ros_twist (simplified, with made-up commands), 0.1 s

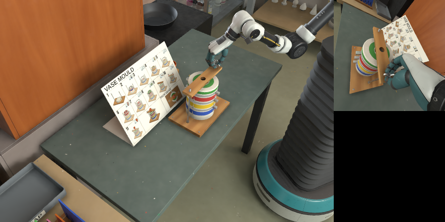R 578 -268 229, -1 0 -100, 99 -10 -1, 8, tips 13 37 123, 23 59 123, 5 61 125, -10 41 57, -22 41 52. Base. Camera 1246 721 1148, -27 -64 -72, -92 39 0

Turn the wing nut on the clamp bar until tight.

twist: {linear: {x: -0.001, y: -0.001, z: -0.005}, angular: {x: 0.01, y: -0.02, z: -0.89}}
gripper: {position: 0.000}
thumb: {thumb_x: 0.000, thumb_y: 0.000, thumb_z: 0.000}
index: {index_x: 0.000, index_y: 0.000, index_z: 0.000}
middle: {middle_x: 0.000, middle_y: 0.000, middle_z: 0.000}
ring: {ring_x: 0.000, ring_y: 0.000, ring_z: 0.000}
little: {little_x: 0.000, little_y: 0.000, little_z: 0.000}
cmd_vel: {linear: {x: 0.000, y: 0.000}, angular: {z: 0.00}}
